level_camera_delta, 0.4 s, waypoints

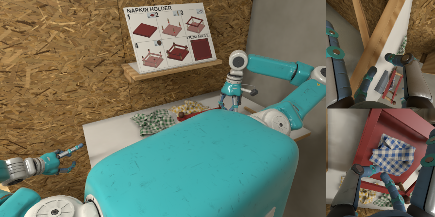R 261 438 759, -8 100 -4, -100 -8 -2, 6, tips 0 -11 121, 95 0 109, 0 8 121, -95 0 110. L -401 569 625, 43 49 76, -58 -50 65, 26, tips 0 20 123, 94 0 110, 0 -20 123, -92 0 112. Base. Camera 603, -2 49 87, 100 4 0

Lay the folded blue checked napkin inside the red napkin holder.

R500501507495555497509t500497502i501500499m500506503r498500498 L500500500500500500499t500500500i503500497m500499500r496500496 B500500500
